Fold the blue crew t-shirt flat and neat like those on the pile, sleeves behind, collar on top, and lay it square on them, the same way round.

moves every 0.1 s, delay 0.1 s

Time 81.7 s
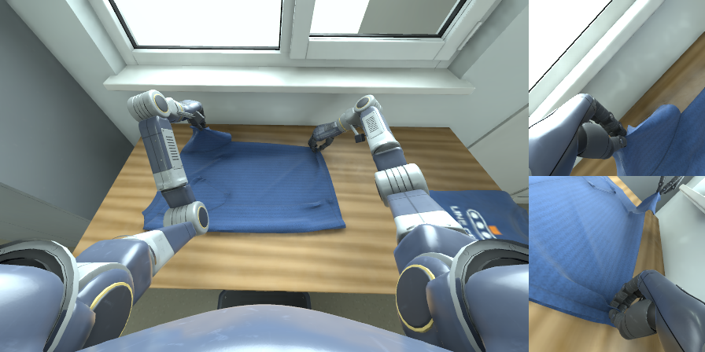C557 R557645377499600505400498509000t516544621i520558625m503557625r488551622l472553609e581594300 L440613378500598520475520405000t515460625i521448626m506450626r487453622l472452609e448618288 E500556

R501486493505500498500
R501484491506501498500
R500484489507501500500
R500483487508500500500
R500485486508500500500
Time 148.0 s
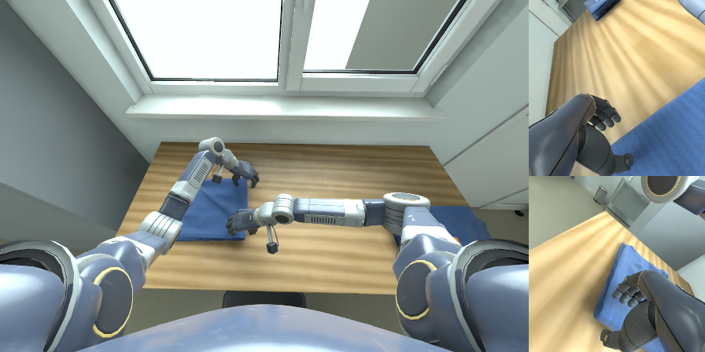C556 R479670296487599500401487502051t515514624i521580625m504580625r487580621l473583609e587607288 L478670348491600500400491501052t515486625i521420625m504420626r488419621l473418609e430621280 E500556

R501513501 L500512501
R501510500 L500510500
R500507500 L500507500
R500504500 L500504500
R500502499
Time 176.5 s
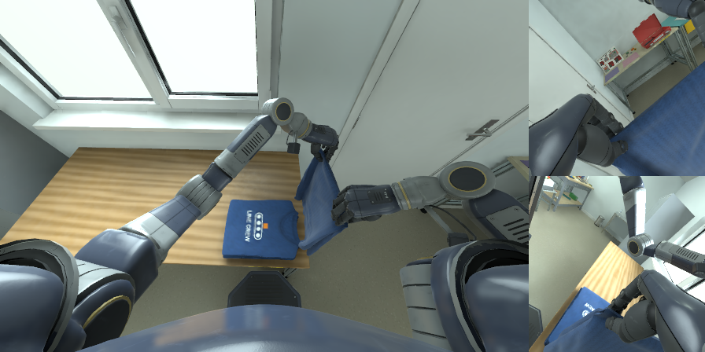C556 R549614287474597501403474501004t514532625i521551626m508551626r488549622l473549609e622578222 L550615341529596499404529501003t515467625i522449626m501449626r487451623l473452609e456606299 E500556

R499515499e502513503 L499515499e500516501
R499521499e501521502 L499521499e501521500
R499524499500500500500e500523501 L499523499e500522499
R499523498e500523501 L499523499e500522499
R498519498e500521502 L499519498e500520501
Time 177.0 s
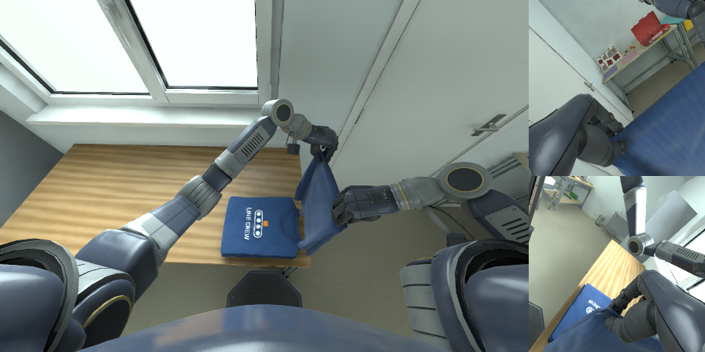C556 R549615287474597500403474501004t514532625i521551626m508551626r488549622l473549609e622577222 L550616341529596499404529501003t515467625i522449626m501449626r487451623l473452609e456606299 E500556

R498512498e501516502 L498512498e501515502
hold
hold
hold
hold
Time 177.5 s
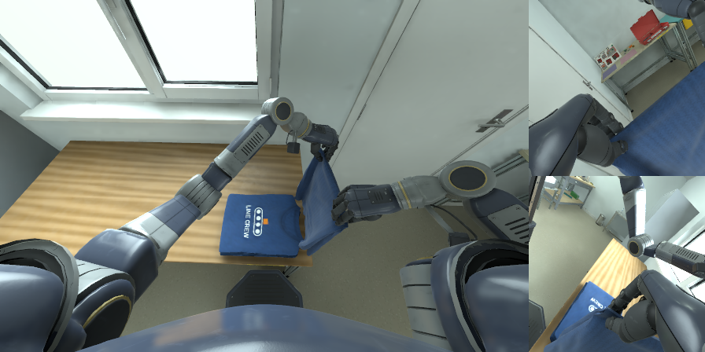C556 R549614287474597500403474501004t514532625i521551626m508551626r488549622l473549609e622576222 L550615341529596499404529501003t515467625i522449626m501449626r487451623l473452609e456606300 E500556

hold
hold
R496500499 L497499499
R494499499500500499500 L494499499501500499500
R493499498 L492499499
R492499498 L492500499
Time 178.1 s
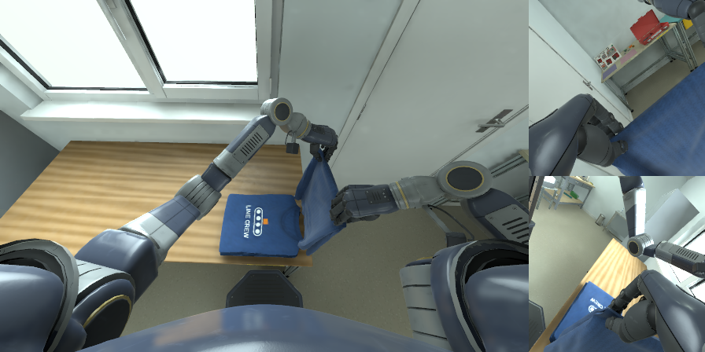C556 R547614287475597500403475501004t514532625i521551626m508551626r488549622l473549609e623576223 L548615341529596500404529501003t515467625i522449626m501449626r487451623l473452609e455607299 E500556

R491500499 L491500499
R490500499500500499500 L490500499
R489500498 L490500499500501499500
R488500499500500499500 L489500499
R487500499500500499500 L487500499500500499500
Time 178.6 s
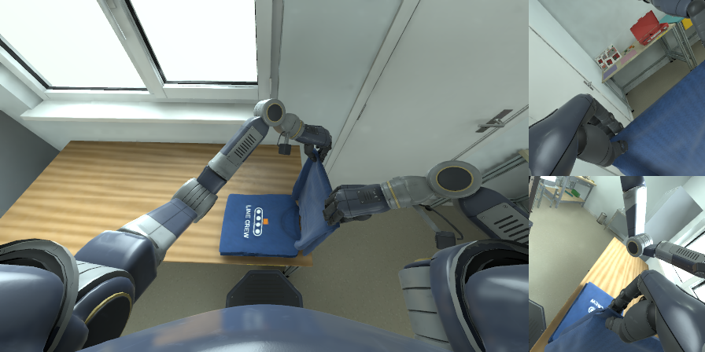C556 R543614287476597500403476501004t514532625i521551626m508551626r488549622l473549609e623576227 L544615341530595500405530501003t515467625i522449626m501449626r487451623l473452609e453608298 E500556

R486501499500500498500 L485501499
R483501499500500498500e504494518 L483502499500500499500
R482502499501500498500 L483502499
R481503498501500498500 L481502500500500499500
R480503499500501497500 L480502500
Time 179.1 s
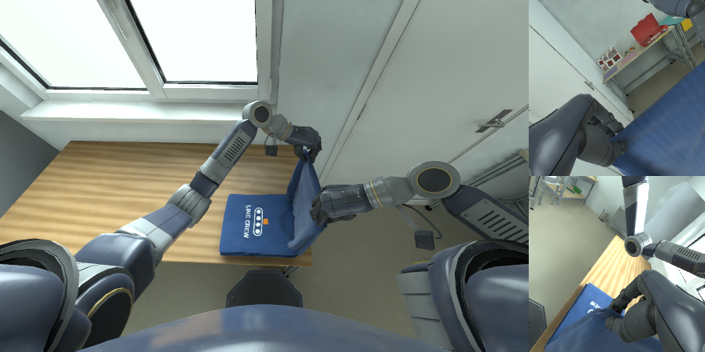C556 R535615287480598500402480501004t514532625i521551626m508551626r488549622l473549609e625574238 L536617341532595500405532502003t515467625i522449626m501449626r487451623l473452609e447612295 E500556

R478503499500501497500 L479504499500500499500
R477505499500500497500e499492535 L478506499500500498500
R476509499500500496500 L477509499
R475512499500500495500 L476512499500500499500
R474516499501500495500 L476516499500500499500
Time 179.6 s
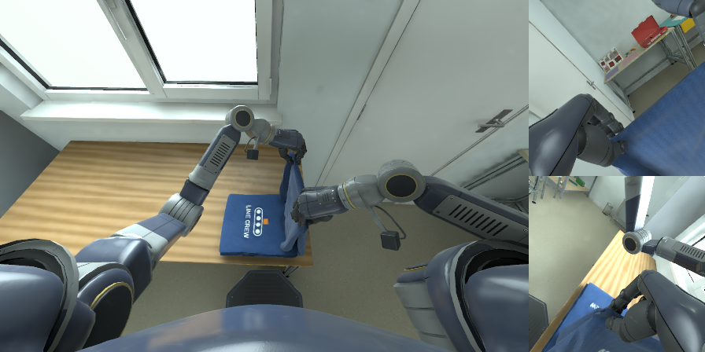C556 R523619287487599499401487501004t514532625i521551626m508551626r488549622l473549609e624570259 L524621341534594500406534501003t515467625i522449626m501449626r487451623l473452609e441617289 E500556

R474519499501500494500 L476519499500500498500
R474522499500500494500 L475522500
R473524499500500494500 L474523500500500498500
R472524499500501493500 L473523500
R474522499501501493500 L475522499500500498500
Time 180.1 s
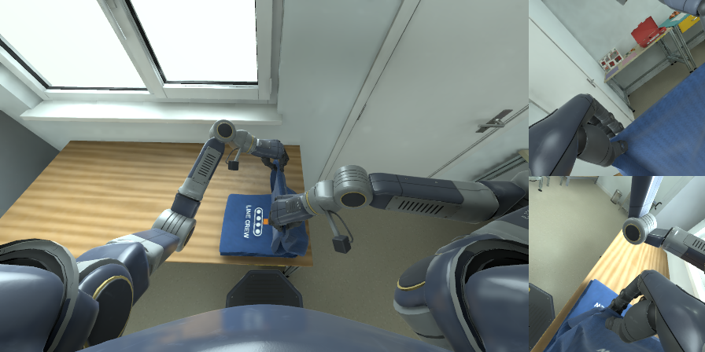C556 R511630287497600499400497501004t514531625i521550626m508551626r488548622l473549609e614572280 L512631341537593500407537501003t515467625i522449626m501449626r487451623l473452609e438622281 E500556

R484513498501500496500e479507523 L485513498
R495504498
L500499499
hold
hold
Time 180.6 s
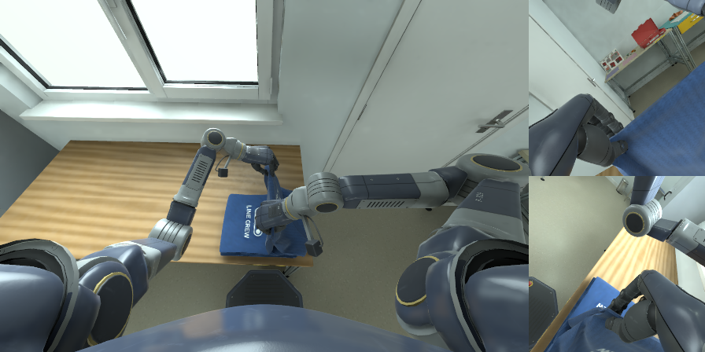C557 R504636287504600500400504501004t514531625i521550626m508550625r488548622l473549609e606575291 L506637341539592500408539501003t515467625i522449626m501449627r487451623l473452609e437625277 E500556

hold
R499500500
R500500500 L500499500
hold
hold
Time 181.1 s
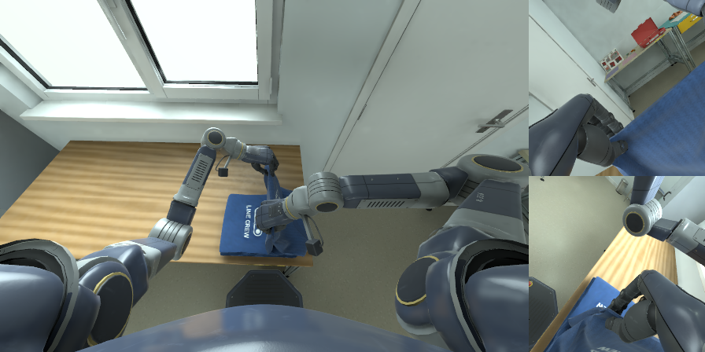C557 R504636288503600500400503501004t514531625i521550626m508550625r488548622l473549609e606575291 L506637342539592500408539501003t515467625i522449626m501449627r487451623l473452609e437624278 E500556

hold
L499500499
hold
hold
hold
hold
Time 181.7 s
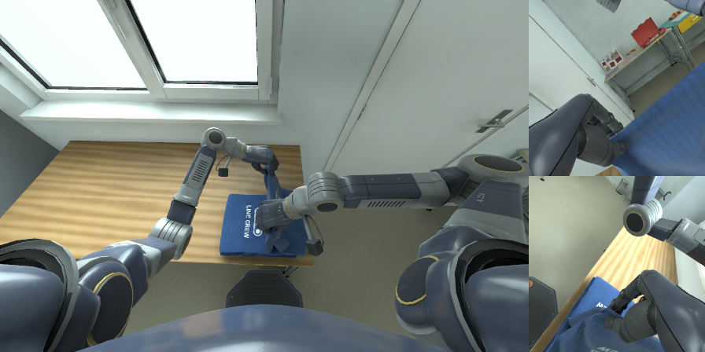C556 R504636288503600500400503501004t514531625i521550626m508550625r488548622l473549609e606575291 L506637342539592500408539501003t515467625i522449626m501449627r487451623l473452609e436624278 E500556

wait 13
R498501499500500499500 L498501499
R496503499 L496502499
R494504499500500498500 L494504499
R493505498 L494505499
R492507498500500498500 L492506499500500499500
R491508498500500497500 L491508499
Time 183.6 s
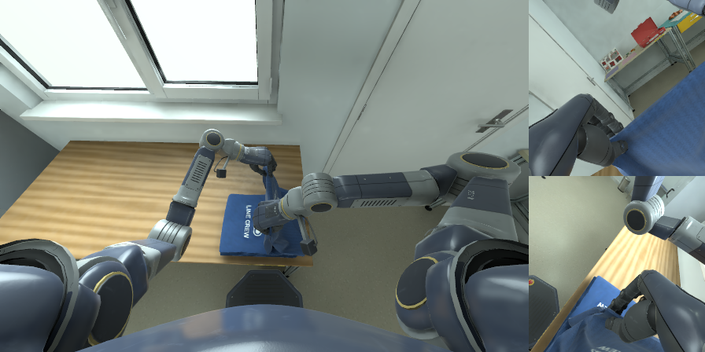C557 R502639288506600500400506501004t514531625i521550626m508550625r488548622l473549609e601577295 L504640342539592500408539501003t515467625i522449626m501449627r487451623l473452609e436625276 E500556

R488510499500500496500 L489510499500500499500
R486512499500501496500 L487512499500500498500
R484515499501501496500 L484515499
R482517499501500495500 L483516499500501498500
R479519499500500494500 L481518499500500498500
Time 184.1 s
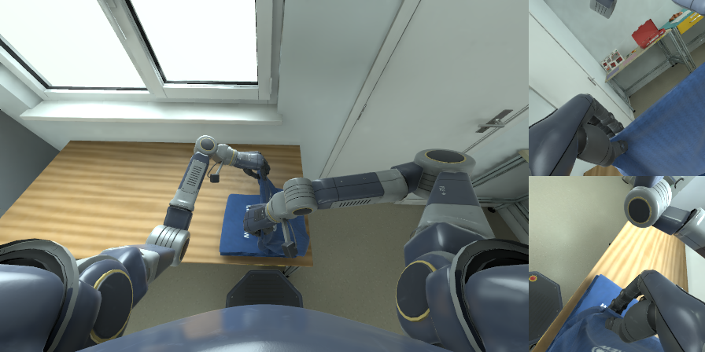C556 R495646288514599500401514502004t514531625i521550626m508550625r488548622l473549609e588583302 L496647342541591500409541501003t515467624i522449626m501449627r487451623l473452609e435627273 E500556

R478520499500500494500 L479520499500500498500
R476522499500500493500e461509513 L477522500500500497500
R475523499500500493500e458507511 L477523500500500497500
R475524498500500493500 L476524499500500497500
R475525499501500492500 L476524499500500497500
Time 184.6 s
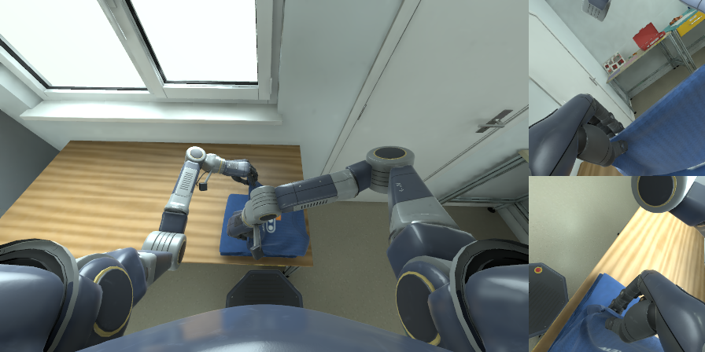C557 R482658288527596499404527501004t514531625i521550625m507550625r488548622l473549609e566589309 L485659342546589499411546501003t515467624i522449626m501449627r487451623l473452609e433627270 E500556

R475525499501500492500 L477524500500500497500
R476524499500500492500 L477524500500500498500
R478523499500500493500 L478523500500500498500
R479522499500500494500 L480521499501500497500
R481520499500500494500e465504493 L482519499501500497500
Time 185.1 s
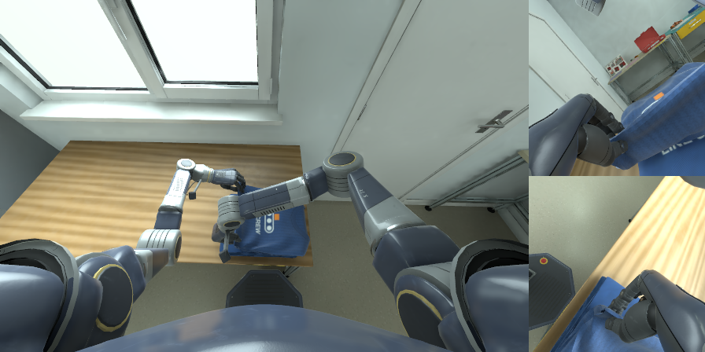C557 R471671288540592499408540501004t514531625i521549625m507550625r488548622l473549609e547593308 L473672342551586499414551501003t515466624i522449626m501449627r487451623l473452609e431626273 E500556

R483518499501500494500e467502493 L484518499500500498500
R485515499501500495500e472503491 L486515500500500498500
R488514499500500496500 L488513500500500498500
R490512499500500497500 L490510500
R492510499500500497500 L492508499500500499500
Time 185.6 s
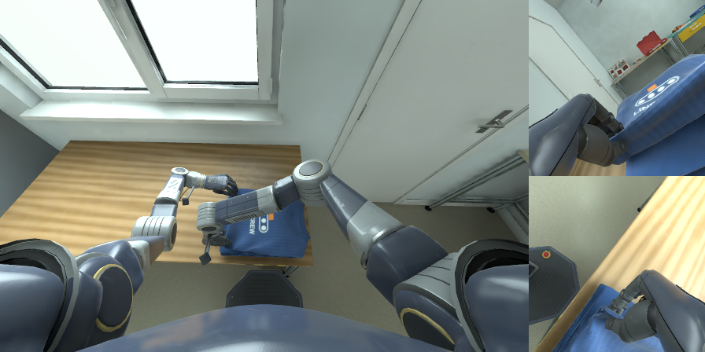C556 R462681288550586499414550501004t514531625i521549625m507550625r488548622l473549609e530595303 L464682342556583500417556501003t515466624i522449626m501449627r487451623l473452609e428620281 E500556

R494507499 L494506498
R495506498501500499500 L496504498
R496504499500500499500 L498502498500500500500
R497503499500500499500
R499502499
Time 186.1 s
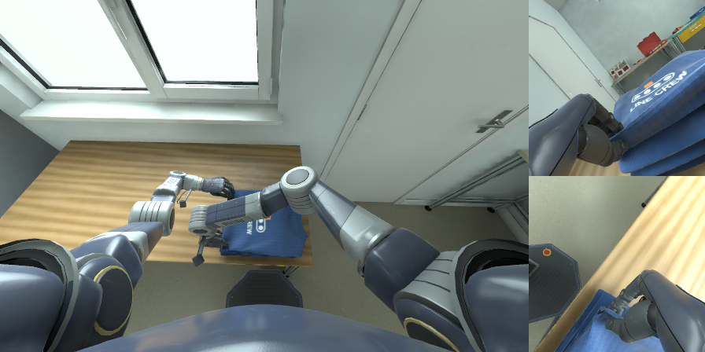C557 R458685288554584499416554501004t514531625i521549625m507550625r488548622l473549609e523597299 L461685342557582500418557501003t515466624i522449626m501449627r487451623l473452609e427614288 E500556

hold
hold
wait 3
R502499499
hold
hold
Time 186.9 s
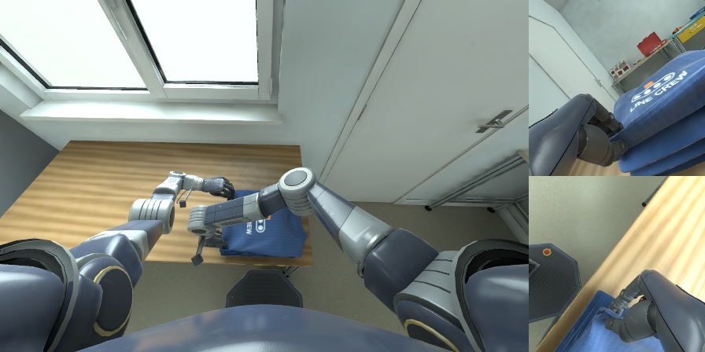C557 R458686288554584499416554501004t514531625i521549625m507550625r488548622l473549609e523597299 L461685342557582499418557501003t515466624i522449626m501449627r487451623l473452609e427614289 E500556

hold
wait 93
Le499502499
Le498506495
L501498498e498511491
R501498499e499502503 Le498515489
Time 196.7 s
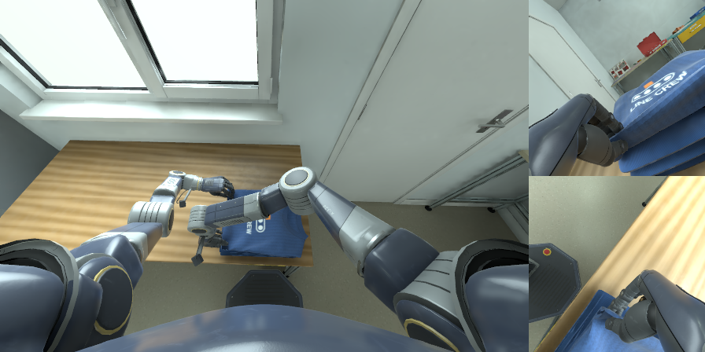C557 R458685288554584499416554501004t514531625i521549625m507550625r488548622l473549609e523597299 L461684342557582500418557501003t515466624i522449626m501449627r487451623l473452609e426616286 E500556

Re500503504 Le498518489
Re501506504 L501498499e498520489
Re501508504 Le498522489
Re501509505 Le498523489
Re502510505 Le499524491
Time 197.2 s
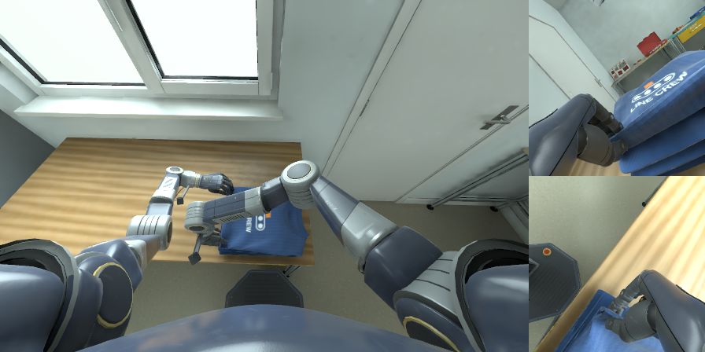C556 R458678288554584499416554501004t514531625i521549625m507550625r488548622l473549609e524593301 L461678342557582500418557501003t515466624i522449626m501449627r487451623l473452609e426619280 E500556

Re502511505 Le499524492
Re501511505 Le499524493
Re501511505 Le499523495
Re501511504 Le499522496
Re501511504 Le499521497
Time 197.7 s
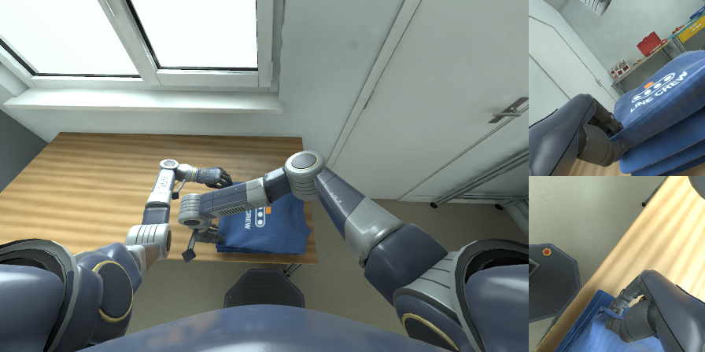C557 R458666288554584499416554501004t514531625i521549625m507550625r488548622l473549609e526587305 L461665342557582500418557501003t515466624i522449626m501449627r487451623l473452609e425623274 E500556

Re500511504 Le500521498
Re500511504 Le499521499
Re500510503 Le499519499
Re500509503 Le499516500
R501500499e500508502 Le499514501
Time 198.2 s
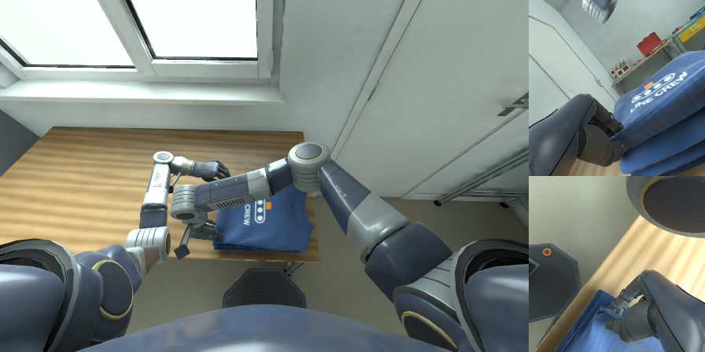C557 R458655288554584499416554501004t514531625i521549625m507550625r488548621l473549609e526582307 L461654342557582500418557501003t515466624i522449626m501449627r487451623l473452609e425624273 E500556

Re499507501 L501500499e499511501
Re499506501 Le499508501
hold
Re499503500 L501500499e500503502
hold
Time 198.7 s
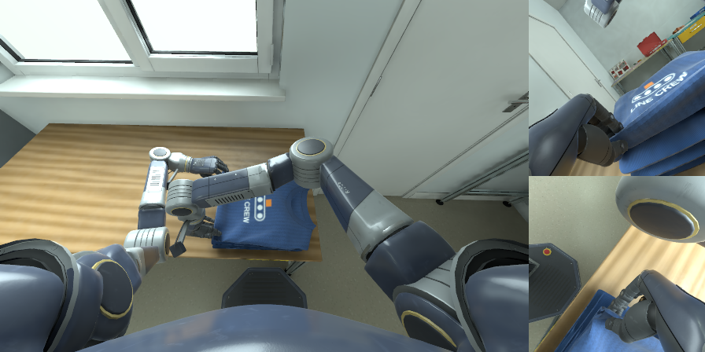C556 R458651288554584499416554501004t514531625i521549625m507550625r488548621l473549609e527581308 L461650342557582500418557501003t515466624i522449626m501449627r487451623l473452609e424624272 E500556

hold
hold
hold
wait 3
Le492498500
Le485495499
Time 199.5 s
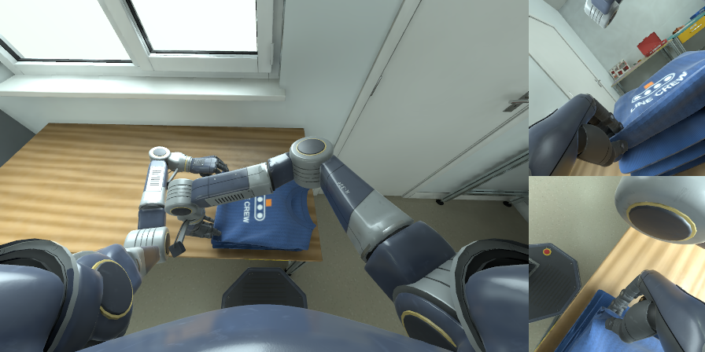C556 R458651288554584499416554501004t514531625i521549625m507550625r488548621l473549609e527580308 L461650342557582499418557501003t515466624i522449626m501449627r487451623l473452609e423623272 E500556

L500499499e483494499
Le484493499
Le484492499
Le483491500
Le484491501
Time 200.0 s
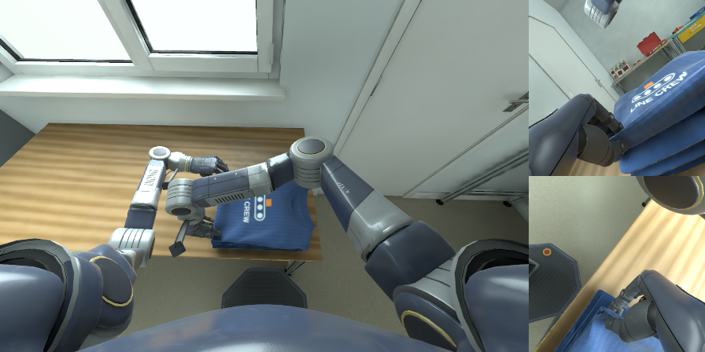C556 R458651288554584499416554501004t514531625i521549625m507550625r488548621l473549609e527580308 L461650342557582499418557501003t515466624i522449626m501449627r487451623l473452609e416621271 E500556

Le484490501
Le484489502
R501500499500500499500 Le487490502
R500500499 L500500499500500499500
R500500498500500498500 L500501498500500497500
